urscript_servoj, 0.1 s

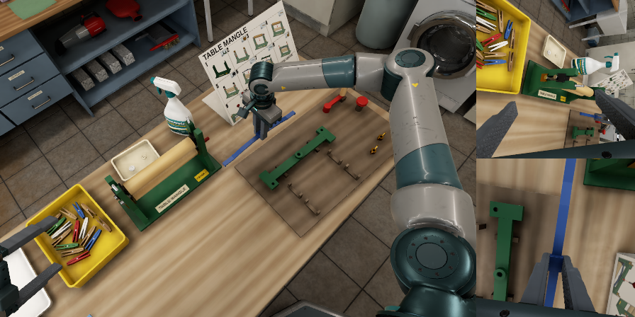R joints 62 85 -76 96 -94 77 -48, 467 -634 129, 0 0 -100, 86 -50 0, 20. L joints 88 12 -90 47 135 -61 22, 798 -77 299, 1 -79 -62, 1 -62 79, 128. Torso joints 838. Base. Camera 313 -73 994, 20 -45 -87, -94 -34 -4
servoj([1.0899, 1.4843, -1.3223, 1.6790, -1.6407, 1.3460, -0.8438]) # right
rq_move(214) # right
servoj([1.5280, 0.2088, -1.5727, 0.8222, 2.3634, -1.0622, 0.3894]) # left
rq_move(0) # left
set_torso([0.838])
set_base([0.000, 0.000, 0.0000])

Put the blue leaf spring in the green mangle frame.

servoj([1.2094, 1.3911, -1.3051, 1.6791, -1.6470, 1.4872, -0.7639]) # right
rq_move(253) # right
servoj([1.5270, 0.2103, -1.5731, 0.8251, 2.3629, -1.0602, 0.3893]) # left
set_torso([0.839])
set_base([0.000, 0.000, 0.0001])
